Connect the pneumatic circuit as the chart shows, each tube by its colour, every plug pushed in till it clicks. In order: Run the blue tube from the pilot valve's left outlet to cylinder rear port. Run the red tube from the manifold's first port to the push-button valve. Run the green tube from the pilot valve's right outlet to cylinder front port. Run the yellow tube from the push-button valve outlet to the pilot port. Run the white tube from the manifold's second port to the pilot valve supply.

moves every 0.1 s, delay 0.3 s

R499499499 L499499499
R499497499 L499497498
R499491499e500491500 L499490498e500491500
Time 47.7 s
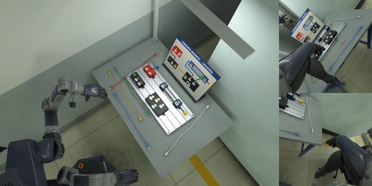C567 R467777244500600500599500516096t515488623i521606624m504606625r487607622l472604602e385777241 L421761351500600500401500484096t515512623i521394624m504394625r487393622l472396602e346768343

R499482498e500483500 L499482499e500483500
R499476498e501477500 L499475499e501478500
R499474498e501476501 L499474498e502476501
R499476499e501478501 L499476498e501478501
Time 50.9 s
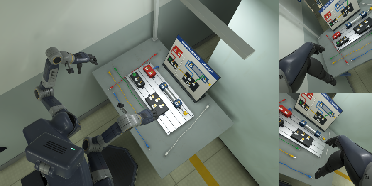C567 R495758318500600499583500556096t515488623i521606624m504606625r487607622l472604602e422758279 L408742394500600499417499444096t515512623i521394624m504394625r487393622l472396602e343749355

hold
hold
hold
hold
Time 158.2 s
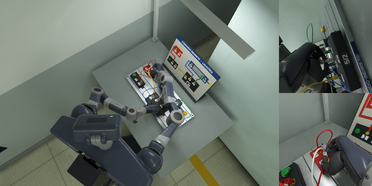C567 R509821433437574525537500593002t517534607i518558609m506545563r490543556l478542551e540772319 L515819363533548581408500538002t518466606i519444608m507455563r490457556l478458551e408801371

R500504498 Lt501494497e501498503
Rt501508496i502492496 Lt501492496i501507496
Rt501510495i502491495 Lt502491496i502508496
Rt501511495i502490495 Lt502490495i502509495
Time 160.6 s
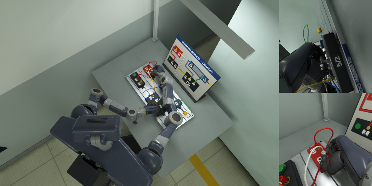C567 R510827433437573526537499593002t520534606i518557608m506545563r490543556l478542551e538776318 L515825363534548581408500538000t515464605i518443608m507455563r490457556l478458551e407801371

R499499499t498496499i500507498m500499509r500498506l501498506e499497502 Lt500501500i500499500
Rt497488500i498515499m500501508r500498509l501498505e499497502 Lt500503501i500497500
Rt498487502i498516501m500501504 L500500500t500504500i500497499
R501498499t499490502i498509501m500500504r500500504l500500502 L500499499t500506501i499493499m500501502r500501501l500501501
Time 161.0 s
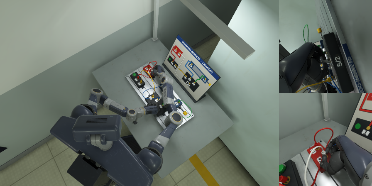C567 R510827433437574525537500593001t519535606i518557608m506544565r490542557l478541552e538776318 L515824363533548581408500538001t515465605i518443608m507455563r490457556l478458551e407801371

R504493497t500497500 L498493494t500512501i498486499m500501505r500500503
R508487494l500500502 L496486489t501509501i498489500m500502507r500501504l500501504
R513477493 L495477485m500501507r500503505l501503505
R515467492l500500501 L494468483i500499500m500500506r500502506l501502505
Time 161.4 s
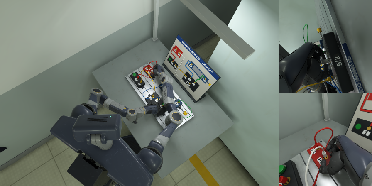C567 R510826433437574525537500593022t517522607i517573607m506544573r490540565l478540557e538775319 L515824363533548581408499538010t515471606i518436607m507456564r490457557l478458551e407801371

R512459491l501500501e520477494 L495460486t501500499l501501504
R509455490500499500500e520472492 L496457490r500500502
R509453479500498500500 L497457491501502500500r500500502l500500502
R510452466500497500500 L497460491500504500500e518485512
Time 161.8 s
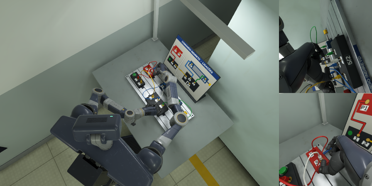C567 R516815430437574526537499593022t517522607i517573607m506544574r490540566l478540559e545771315 L512813357534548581408500539021t516478607i517427607m507457573r490460563l479461557e410801371

R514455451500496500500 L497467488500505500500
R517460440500495501500 L496476486501506500500
R519468435500494501500e533489447 L495487485501507500500
R518478435499493500500e527494444 L495495485500507500500
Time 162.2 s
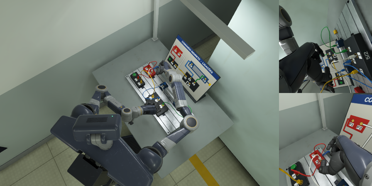C567 R520795420437574524535499594022t517522607i517573607m506544574r490540566l479540559e557758307 L511795353537549579409500542021t516478606i517427607m507457574r490460566l478461559e418797375

R518488435499493500500e520505445 L495499486500506500500
R518495436500494501500e515512442 L495500487500506500500
R518498436500494501500e509516442 L495500486500507500500
R518500435500493500500e504516441 L495501485500507500500
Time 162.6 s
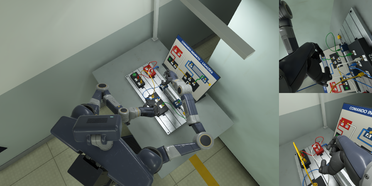C567 R527783391435574519527499596022t517522607i517573607m506544574r490540566l479540559e571752283 L509790347545548575414499551021t516478606i517427607m507457574r490460566l478461559e420794377

R518499435500493500500 L495499485500507500500
R518499435499494501500 L494500486500507500500
R518498436500494501500e487516445 L494499486500507500500
R518499437500493500500e483514448 L494500486499507500500
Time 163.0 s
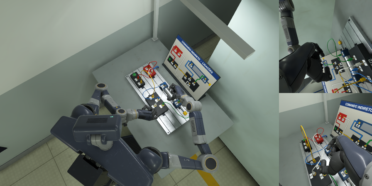C567 R534783363434574514520499598022t517522607i517573607m506544574r490540566l479540559e575757257 L508791341552548571420499560021t516478606i517427607m507457574r490460566l478461559e418794377

R516499443500494500500e482512457 L495500488499506500500
R513500453500495500500e483510466 L496500490500505500500
R509499469500496500500 L497500493500504500500
R504499484 L498500497500502500500
